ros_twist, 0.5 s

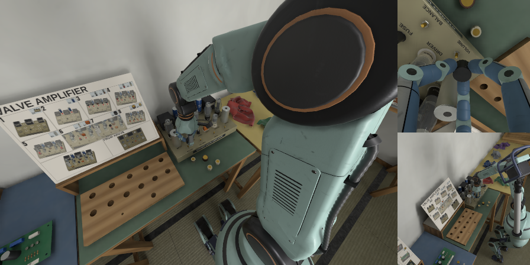R 378 19 140, -1 0 -100, -32 95 0, 19, tips 0 -19 146, 13 7 146, -16 9 146. Base. Camera 43 170 629, 55 -34 -77, -52 -85 0

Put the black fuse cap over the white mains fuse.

twist: {linear: {x: 0.119, y: -0.156, z: 0.027}, angular: {x: 0.00, y: 0.01, z: 0.30}}
gripper: {position: 0.004}
thumb: {thumb_x: 0.000, thumb_y: 0.000, thumb_z: 0.000}
index: {index_x: 0.000, index_y: 0.000, index_z: 0.000}
middle: {middle_x: 0.000, middle_y: 0.000, middle_z: 0.000}
cmd_vel: {linear: {x: 0.000, y: 0.000}, angular: {z: 0.000}}
